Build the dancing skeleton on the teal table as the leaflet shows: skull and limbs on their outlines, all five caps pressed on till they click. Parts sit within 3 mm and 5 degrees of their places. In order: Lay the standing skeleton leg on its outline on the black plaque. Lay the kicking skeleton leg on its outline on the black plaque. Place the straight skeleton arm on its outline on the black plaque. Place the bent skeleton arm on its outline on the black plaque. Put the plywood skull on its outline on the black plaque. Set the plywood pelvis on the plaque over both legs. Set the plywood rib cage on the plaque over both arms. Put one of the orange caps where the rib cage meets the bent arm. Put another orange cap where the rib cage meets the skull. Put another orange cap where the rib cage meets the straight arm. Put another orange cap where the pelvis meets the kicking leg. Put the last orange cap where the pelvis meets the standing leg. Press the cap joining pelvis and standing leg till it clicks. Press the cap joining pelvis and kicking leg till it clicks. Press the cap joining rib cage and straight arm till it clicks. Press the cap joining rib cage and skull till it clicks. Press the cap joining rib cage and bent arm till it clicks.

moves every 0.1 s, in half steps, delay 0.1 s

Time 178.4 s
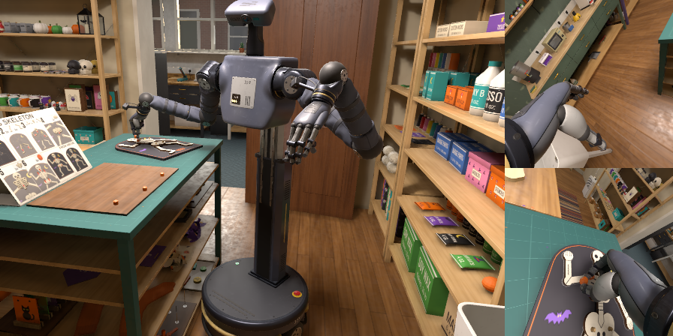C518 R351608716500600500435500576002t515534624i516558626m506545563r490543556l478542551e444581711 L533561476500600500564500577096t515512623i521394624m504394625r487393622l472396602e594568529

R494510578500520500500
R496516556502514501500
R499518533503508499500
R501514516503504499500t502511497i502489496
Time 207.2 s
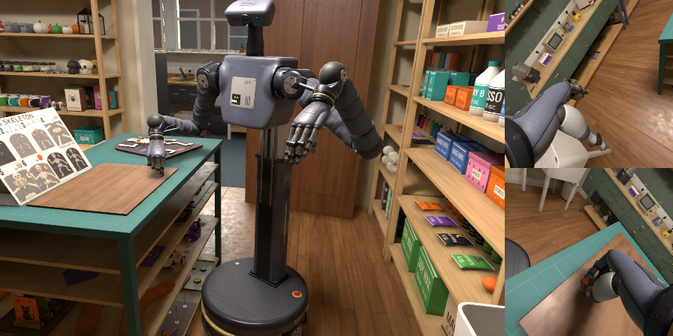C518 R408622604500600500521500402003t515533624i516558625m506544572r490540564l479539558e435593695 L533561476500600500564500577096t515512623i521394624m504394625r487393622l472396602e594568529

R500486500i502488496m500500497r500500497l501500497
R491468504500504500500m500500497
R478450512500508500500m500500497r500500497
R459446519500516500500m500500497r500500497l500500498
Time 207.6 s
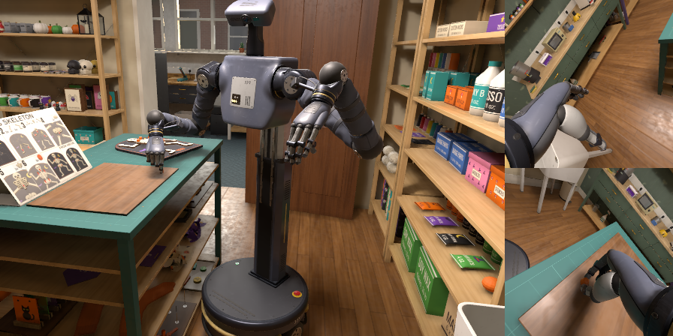C518 R407617605500600500519500402003t515533624i516558625m507544569r490540561l480539555e433592695 L533561476500600500564500577096t515512623i521394624m504394625r487393622l472396602e594568529

R436454533500528500500e491492504
R417470543500536500500m500500497r500501497l500501498e503496508
R409488551500542500500e506496510
R407498556500546500500m500500497l500501499e509498509
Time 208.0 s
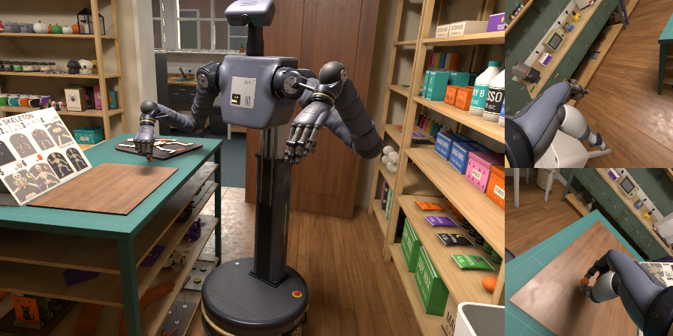C518 R389608614500600500493500400003t515533624i516558625m507544565r491541557l479540552e431590697 L533562476500600500564500577096t515512623i521394624m504394625r487393622l472396602e594568529

R409500559500548500500e512500504
R415500562502548501500i502489496m500501498r499501499l500501499e511502501
R419502562502550501500
R425502563502552501500
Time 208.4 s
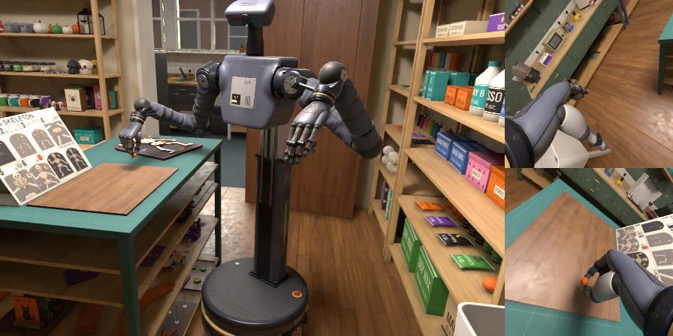C518 R370608627501600500457500410004t515533624i516558625m507545563r490541557l479541551e433590697 L533561476500600500564500577096t515512623i521394624m504394625r487393622l472396602e594568529

R432500564502552501500r500502499l500501499
R438500565502552501500
R446500567501552503500
R454500569501554503500
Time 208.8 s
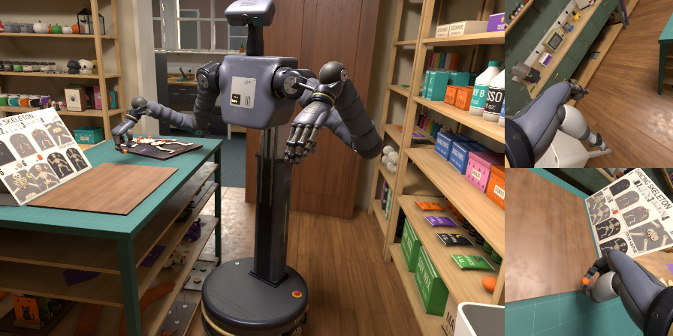C518 R356608641500600500425500434004t515533624i516558625m507545563r490543556l478542551e435591697 L533561476500600500564500577096t515512623i521394624m504394625r487393622l472396602e594568529

R462500570502554501500
R471500571500554500500
R478502570500554500500
R486502571502554501500
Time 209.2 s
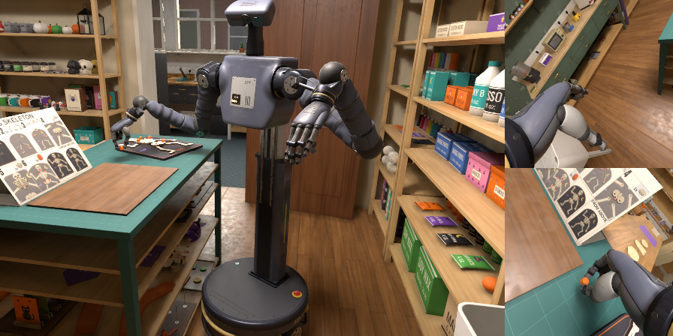C518 R349608657500600499405500469004t515533624i516558625m507545563r490543556l478542550e438594695 L533561476500600500564500577096t515512623i521394624m504394625r487393622l472396602e594568529

R495500572502554501500
R504498572502554501500
R513500572503554499500
R522500572501554498500
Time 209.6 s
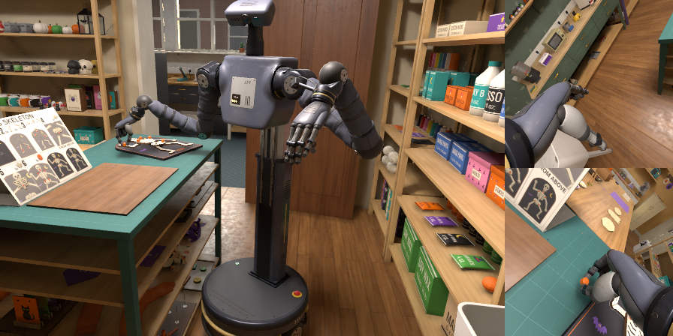C518 R350609673500600500401500510004t515533624i516558625m507545563r490543556l478542550e443596692 L533561476500600500564500577096t515512623i521394624m504394625r487393622l472396602e594568529

R528500573500554500500
R537500573502554501500
R546500573503552499500
R553500572501552498500
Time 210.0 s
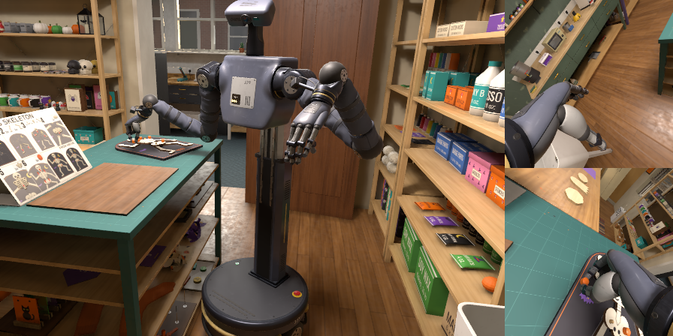C518 R358608690499600500413500549004t515533624i516558625m507545563r490543556l478542550e449599689 L533561476500600500564500577096t515512623i521394624m504394625r487393622l472396602e594568529

R558500572501550498500
R559500566501546498500
R557502556501540498500
R549506545503532499500
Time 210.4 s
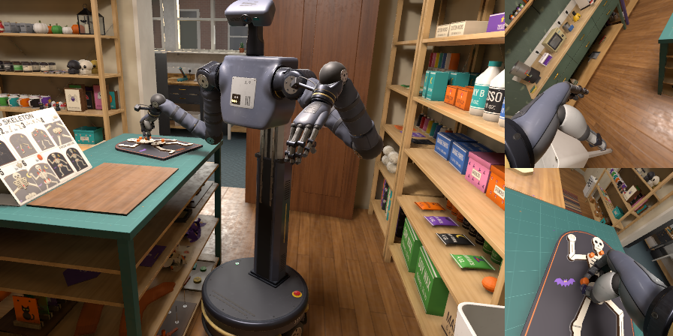C518 R369608703500600499433500574004t515533624i516558625m507545563r490543556l478542550e454601687 L533561476500600500564500577096t515512623i521394624m504394625r487393622l472396602e594568529

R538512535503524499500
R525516522500516500500
R514514512500508500500
R506510505501504498500
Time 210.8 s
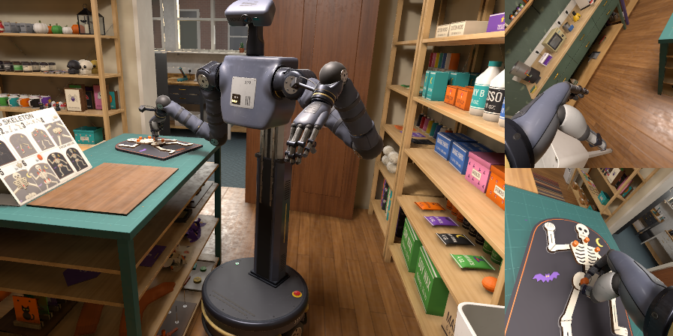C518 R376611709499600500446500584004t515533624i516558625m507545563r490543556l478542550e461602684 L533561476500600500564500577096t515512623i521394624m504394625r487393622l472396602e594568529

Rt503512497i501489497
hold
hold
hold
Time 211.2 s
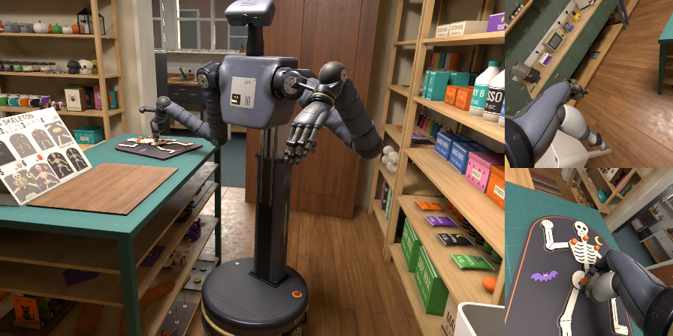C518 R377612710500600500447500585003t517534624i516559626m507545562r490543556l478542550e461602683 L533561476500600500564500577096t515512623i521394624m504394625r487393622l472396602e594568529

R499504502
R499508502
R501510503t500511497i502488496
R502512501
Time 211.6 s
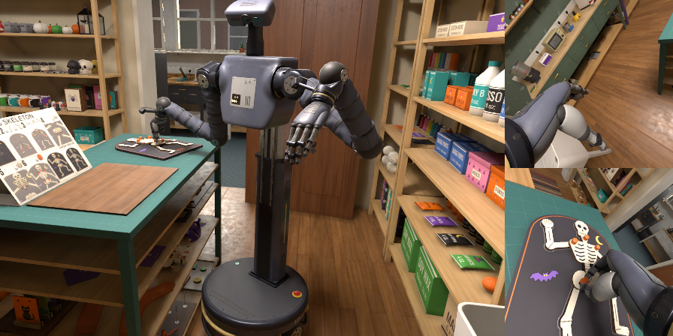C518 R377613710500600500447500585003t517534624i516559626m507545562r490543556l478542550e461602683 L533561476500600500564500577096t515512623i521394624m504394625r487393622l472396602e594568529

R500514500
R500512500
hold
R500502500t500510497i502490497
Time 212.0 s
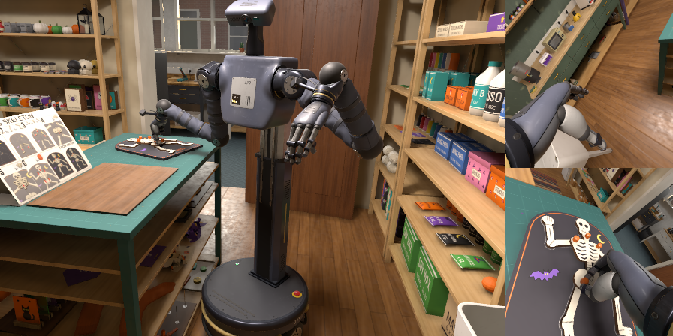C518 R377616710500600500447500585003t517533625i516559626m507545562r490543556l478542550e462602682 L533561476500600500564500577096t515512623i521394624m504394625r487393622l472396602e594568529

Rt499506498i501494498l500500501
Rt499505498i501495498m500500502r500499502l500499502
Rt500504499i501496499
Rt500502500i500498500m500500501r499500500l501500500
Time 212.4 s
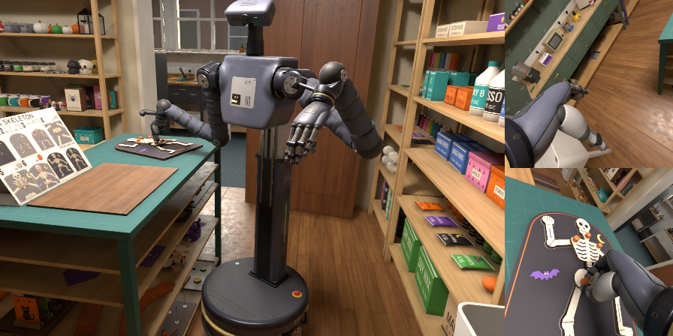C518 R377616710500600500447500585004t516533624i516559626m507545564r490542557l478541552e463602682 L533561476500600500564500577096t515512623i521394624m504394625r487393622l472396602e594568529

Rt501500500i500501500m500500499r500501498l500501499
Rt501498500i500501500
R500498500t501497500i500503500l500500499
R500494500t500496500i499504500
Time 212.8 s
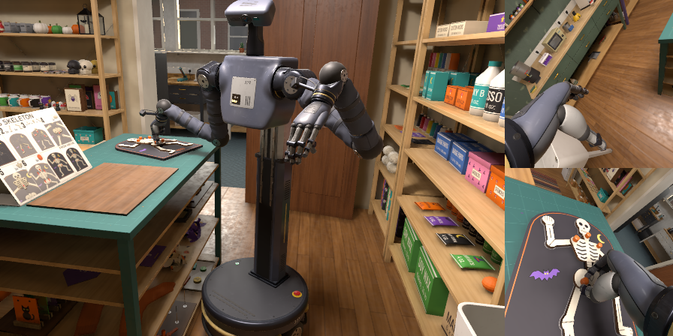C518 R377616710500600500447500585007t516531625i516561626m507545563r490543556l478542551e463602682 L533561476500600500564500577096t515512623i521394624m504394625r487393622l472396602e594568529

R497486501t499495500i499506499m500501503r500498504l501498503
R497476501t499497500i499504499m500500505e491494513
R500468500t499499500m500497506r500498507l501498506e489494517
R502472501m499499506l500500504
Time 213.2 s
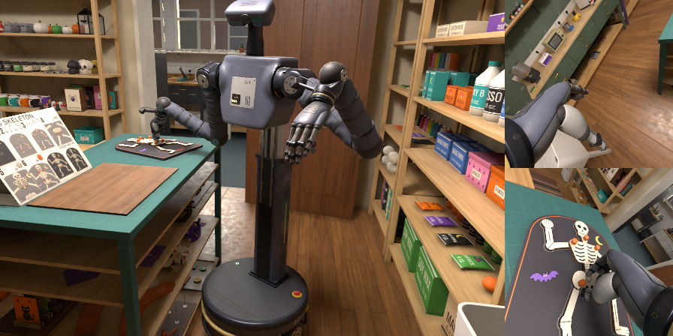C518 R377612710500600500447500585014t516527625i515567625m507545567r490541559l478540554e461602684 L533561476500600500564500577096t515512623i521394624m504394625r487393622l472396602e594568529

R500482500m499501504l500500502
R498490499m500501504r500500502l500500502
Ri500499500m500500502r500500502
R500500500m500500502
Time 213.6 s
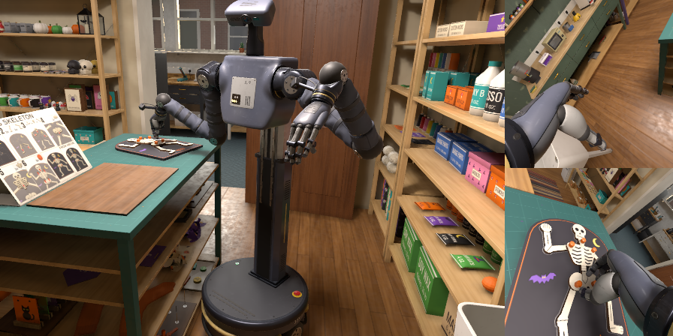C518 R377608710500600500447500585013t515527625i515567625m506544573r490541564l478539558e459601685 L533561476500600500564500577096t515512623i521394624m504394625r487393622l472396602e594568529

Rm500500502r500500502l500500502
Ri500501500
Rt515507500i500511501m500500507r500500502
Rt539524492i500536498m498511532r500498515l501499506
Rt549542477i504557486m495554550r497523547l497508530
Rt535555461i510560474m495598527r493574548l487545543
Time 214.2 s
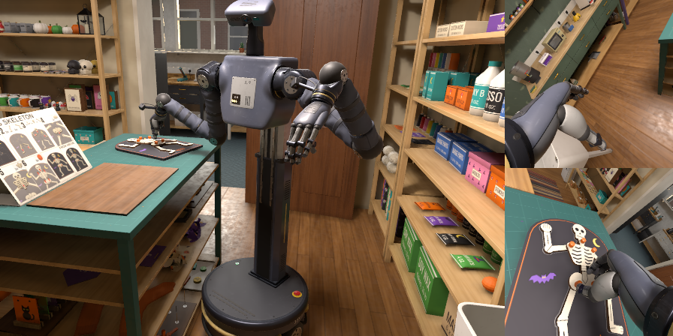C518 R377608710500600500447500585014t543540622i515590626m505547596r491538575l479538563e459601685 L533561476500600500564500577096t515512623i521394624m504394625r487393622l472396602e594568529

Rt503557456i509541474m500597494r492604513l477575524
Rt488538470i508520484r495581485l482569499
Rt489517487i503504497m503511492r499528486l494537487
Rt498499502i499492508m501492506r501502498l500513490
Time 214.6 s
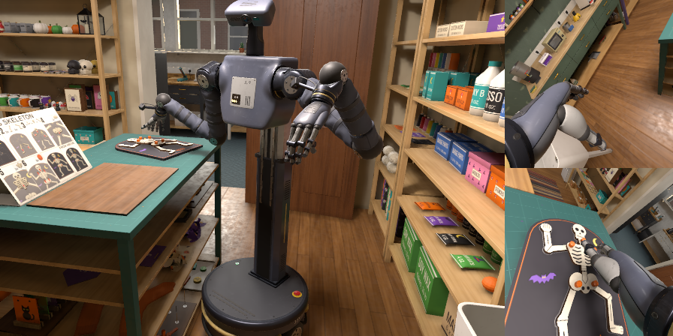C518 R377608710500600500447500585030t559602575i526642598m504651605r482640603l458612595e459601685 L533561476500600500564500577096t515512623i521394624m504394625r487393622l472396602e594568529

Rt498486509i491461526m499455520r502474515l502498502
Rt490472513i490430527m500413501r504432511l507462513
Rt478461508i495425516m502409464r506408477l516427495
Rt468456496i500444501m503442454r506431451l516431467
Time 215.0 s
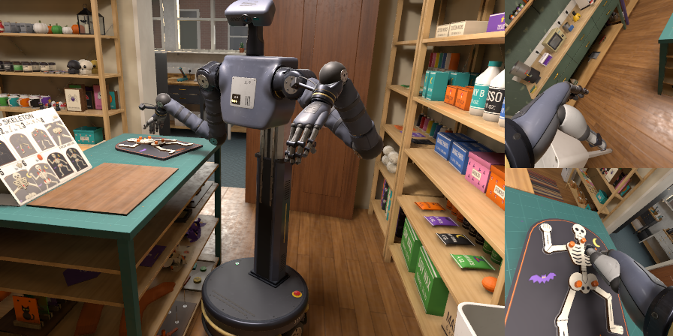C518 R377608710500600500447500585000t554590585i517606624m503601625r484609618l461607598e459601685 L533561476500600500564500577096t515512623i521394624m504394625r487393622l472396602e594568529

Rt475468493i501472496m502482465l506461460
Rt486483495l505491475
Rt495496498i500496499m500500494r500499493l503500490
Rt498498499i500497499r500500496l501500495
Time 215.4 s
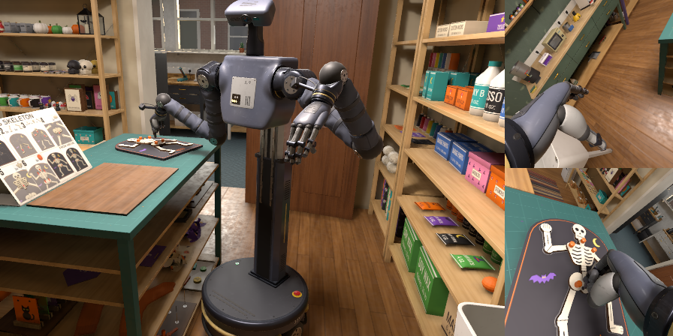C518 R377608710500600500447500585000t523547581i517550625m506543576r490540570l477538564e459601685 L533561476500600500564500577096t515512623i521394624m504394625r487393622l472396602e594568529

R500500500500494500500
R500500500500488500500t498498499i500499500
R502500501500478500500
R501500503500466500500
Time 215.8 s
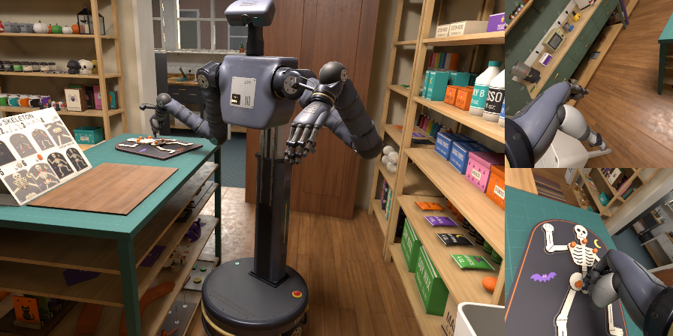C518 R377608710500600500441500581000t521545580i517549625m506544574r490540566l478538560e461600687 L533561476500600500564500577096t515512623i521394624m504394625r487393622l472396602e594568529

R499500502500456500500
R499500502499448502500
R499500502499446502500
R502500501500446500500
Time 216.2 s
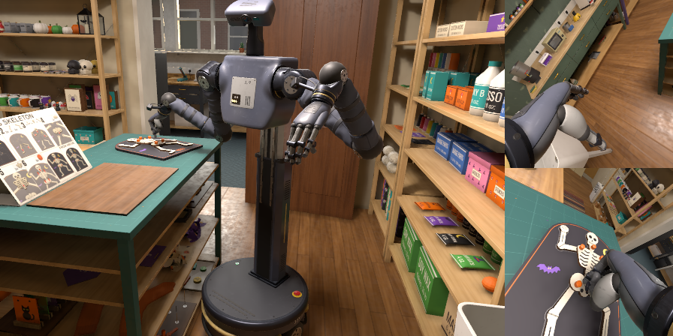C518 R376608710500600500420500560000t521545580i517548625m506544574r490540566l478538560e467598691 L533561476500600500564500577096t515512623i521394624m504394625r487393622l472396602e594568529

R502500501500446500500
R499500502499446502500
R499500502499446502500
R499500502498448499500
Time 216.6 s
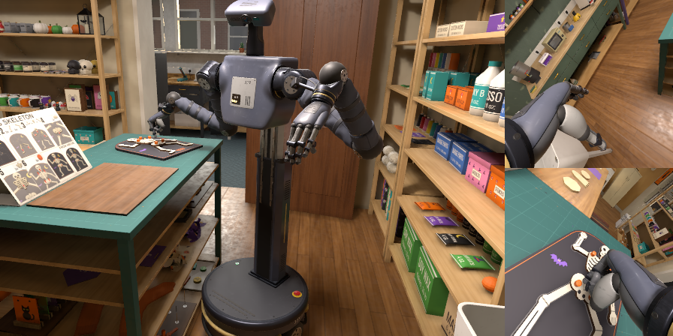C518 R376608710500600501402500522000t521545580i517548625m506544574r490540566l478538560e473591699 L533561476500600500564500577096t515512623i521394624m504394625r487393622l472396602e594568529

R499500502498452499500
R499500502499458502500
R499506502499466502500
R500512500500472500500
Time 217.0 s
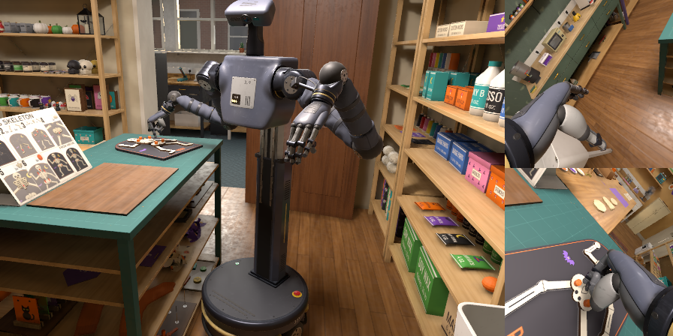C518 R376608711500600500402500482000t521545580i517548625m506544574r490540566l478538560e474584707 L533561476500600500564500577096t515512623i521394624m504394625r487393622l472396602e594568529

R500514500500482500500
R500510500500490500500
R500512500
R500514500
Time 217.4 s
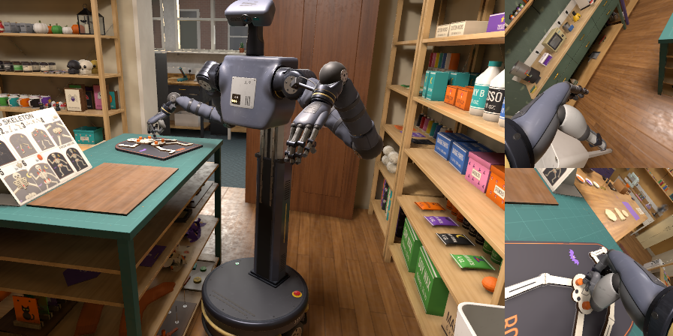C518 R376611711500600500404500470000t521545580i517548625m506544574r490540566l478538560e474584708 L533561476500600500564500577096t515512623i521394624m504394625r487393622l472396602e594568529

R502514501
R502512501
R503516504
R503518504
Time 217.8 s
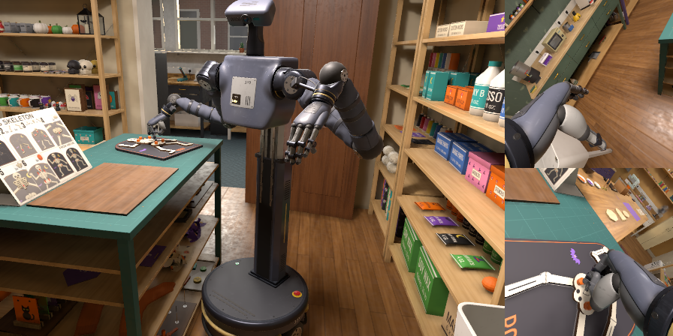C518 R376613711499600500405499470000t521545580i517547624m506544574r490540566l478538560e474584707 L533562475500600500564500577096t515512623i521394624m504394625r487393622l472396602e594568529

hold
hold
R504508504
R507498508
R513488522i500501500
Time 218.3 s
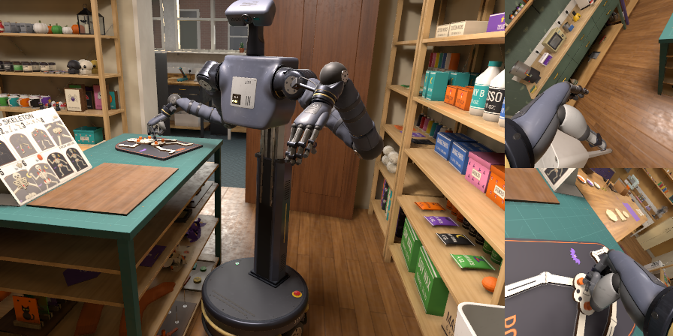C518 R376613711499600500405499470000t521545580i517548625m506544574r490540566l478538560e474584707 L533562475500600500564500577096t515512623i521394624m504394625r487393622l472396602e594568529

R520478535
R526486542i500501500
R524500541
R516506530i500502501
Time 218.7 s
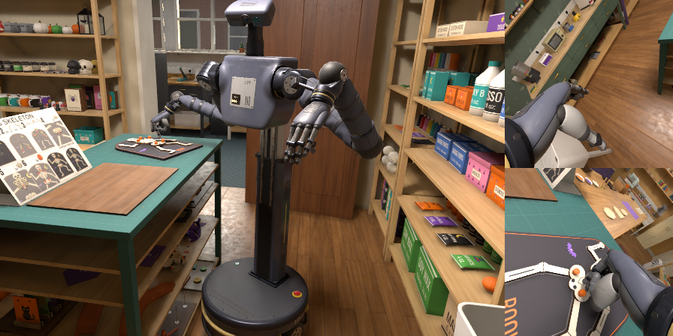C518 R381610719500600500404500471000t521544580i518546624m506544574r490540566l478538560e478581709 L533561476500600500564500577096t515512623i521394624m504394625r487393622l472396602e594568529

R507506517i500502501
R504510506
R502514501
R500514500
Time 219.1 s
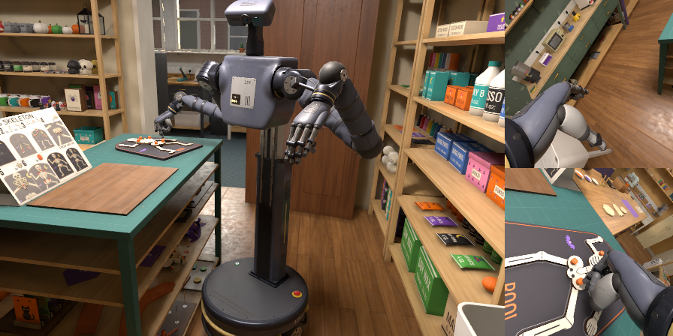C518 R383612722500600500404500471000t521544580i518548625m506544574r490540566l478538560e478580709 L533561476500600500564500577096t515512623i521394624m504394625r487393622l472396602e594568529

R501512503
R501516503i499501500
R503518504
R503518504
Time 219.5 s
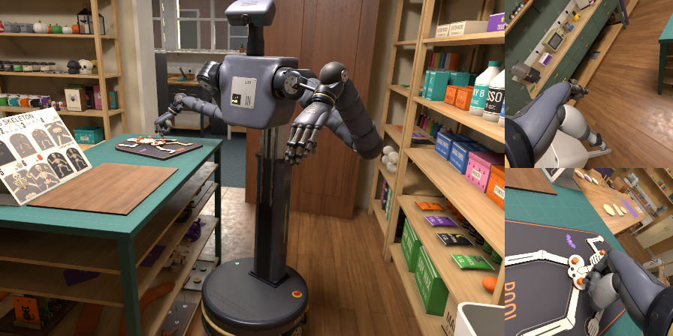C518 R382613722499600500404499470000t521544580i517546624m506544574r490540566l478538560e478581708 L533562475500600500564500577096t515512623i521394624m504394625r487393622l472396602e594568529

Ri500499500
Ri500501500
Ri499500500
R504516504i499503501
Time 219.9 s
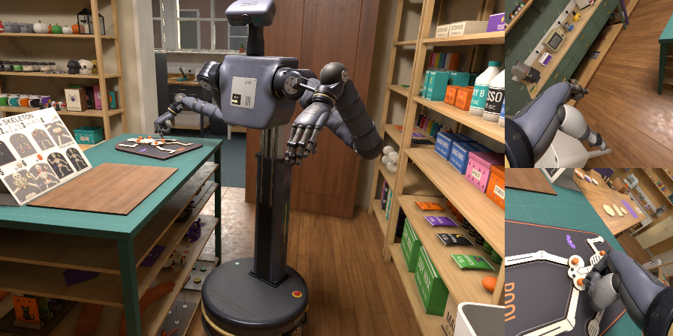C518 R382613722498600500405499470000t521544580i518546624m506544574r490540566l478538560e478581708 L533562475500600500564500577096t515512623i521394624m504394625r487393622l472396602e594568529

R503508504
R501500507
R488488514i499503501
R473478522
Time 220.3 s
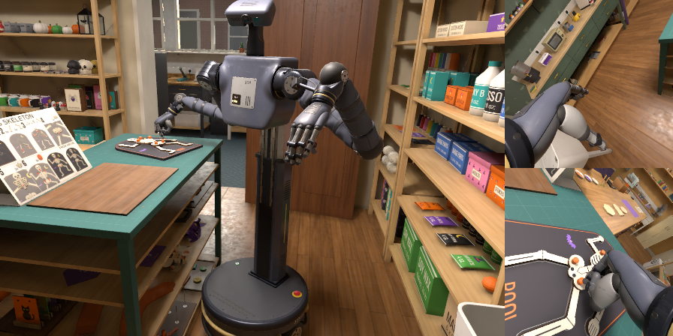C518 R382612723500600500404500471000t521544580i517548625m506544574r490540566l478538560e477580710 L533562475500600500564500577096t515512623i521394624m504394625r487393622l472396602e594568529

R453482535i500501500
R438492547i500499500
R433498549
R436500546i500499500
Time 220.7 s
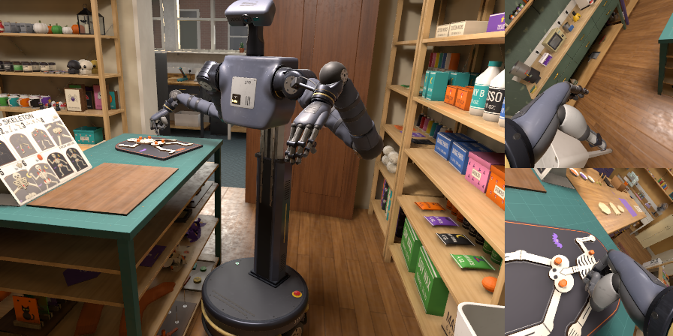C518 R372609731500600500404500471000t521544580i517549625m506544574r490540566l478538560e464576716 L533561475500600500564500577096t515512623i521394624m504394625r487393622l472396602e594568529

R450502537
R463504528
R478506518
R489506508
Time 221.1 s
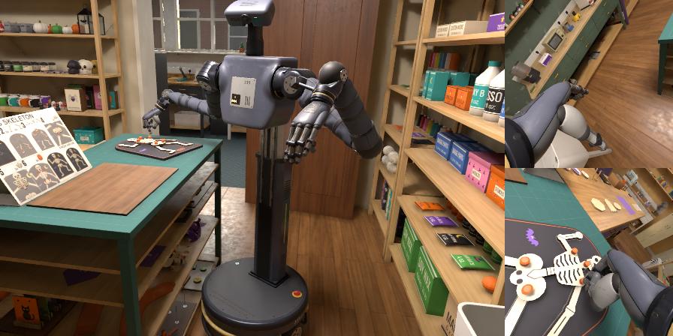C518 R362610738500600499404500470000t521544580i517548625m506544574r490540566l478538560e455574718 L533561476500600500564500577096t515512623i521394624m504394625r487393622l472396602e594568529

R496510503
R499514502
R501514503
R502512501
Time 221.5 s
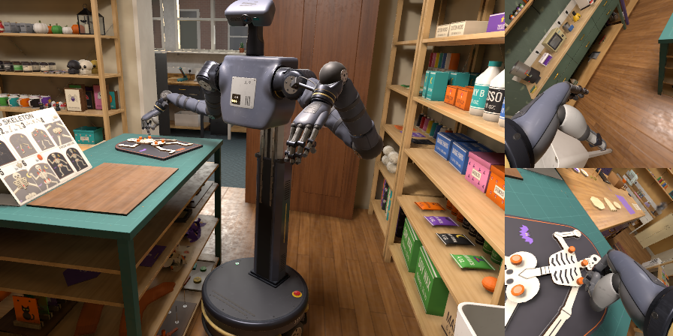C518 R360612740500600500404500471000t521544580i517548624m506544574r490540566l478538560e453574718 L533561476500600500564500577096t515512623i521394624m504394625r487393622l472396602e594568529

R502516501
R503518504
hold
Ri500502501
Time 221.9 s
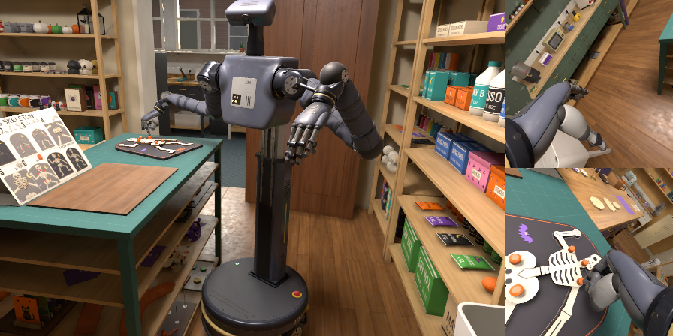C518 R360613740499600500404499470000t521544580i517547624m506544574r490540566l478538560e453575717 L533562475500600500564500577096t515512623i521394624m504394625r487393622l472396602e594568529

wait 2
R504506502i499503501
R498498499
R482486491
R465478480
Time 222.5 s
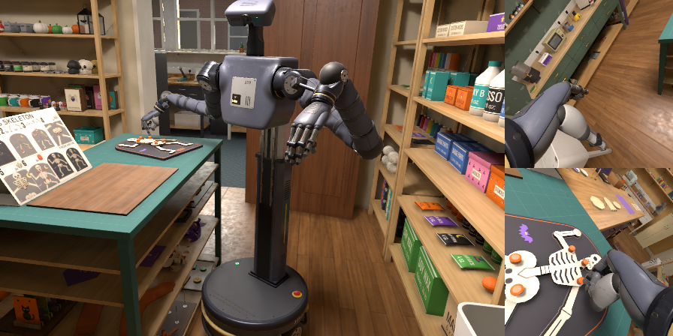C518 R360612740500600500404500471000t521544580i517549625m506544574r490540566l478538560e452574718 L533561476500600500564500577096t515512623i521394624m504394625r487393622l472396602e594568529

R457486474i500499500
R457498474
R469506482
R484508492
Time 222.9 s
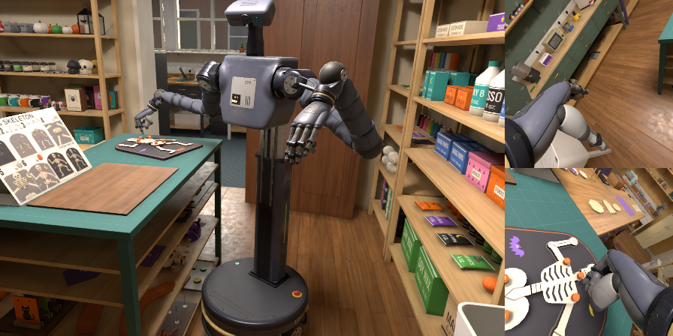C518 R351610734500600500404500470000t521544580i517548625m506544574r490540566l478538560e446573718 L533561475500600500564500577096t515512623i521394624m504394625r487393622l472396602e594568529

R495510497
R498512499
R502514501
R502512501
